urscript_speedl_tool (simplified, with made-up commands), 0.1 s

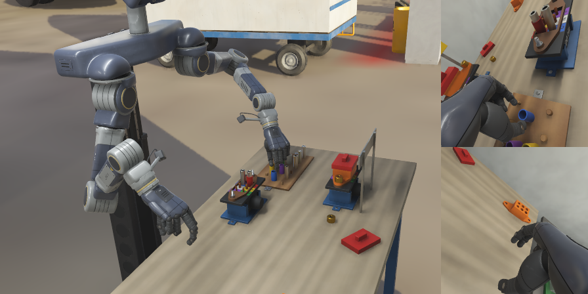R -156 661 980, 0 100 0, 88 0 -47, 69, tips 15 5 125, 24 88 126, 6 89 126, -10 40 66, -21 39 60. L 142 750 1516, 0 100 0, -29 0 96, 18, tips 15 -24 125, 15 -70 126, 6 -44 74, -10 -40 66, -21 -39 59. Base. Camera 1668, -3 40 92, 100 7 0

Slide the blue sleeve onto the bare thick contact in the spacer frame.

right: speedl(in_tool([0.000, 0.000, 0.000, 0.00, 0.00, 0.00]), a=5)
right: rq_move(71)
right: set_thumb([0.000, 0.000, 0.000])
right: set_index([0.000, 0.000, 0.000])
right: set_middle([0.000, 0.000, 0.000])
right: set_ring([0.000, 0.000, 0.000])
right: set_little([0.000, 0.000, 0.000])
left: speedl(in_tool([0.005, 0.002, 0.058, 0.00, 0.00, 0.00]), a=5)
left: rq_move(207)
left: set_thumb([0.000, 0.000, 0.000])
left: set_index([0.000, 0.000, 0.000])
left: set_middle([0.000, 0.000, 0.000])
left: set_ring([0.000, 0.000, 0.000])
left: set_little([0.000, 0.000, 0.000])
set_base([0.000, 0.000, 0.00])
